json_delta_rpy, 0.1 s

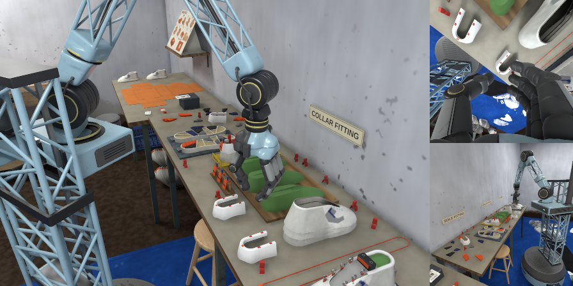R 224 -528 207, 0 0 -100, 7 -100 0, 31, tips 0 -28 176, 30 26 178, 0 26 178, -30 26 178. Base. Camera -467 -878 717, 74 51 -44, 56 -83 -3

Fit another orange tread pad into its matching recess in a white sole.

{"base": {"forward": 5.5, "left": 0.1, "turn_left": 3.3}}
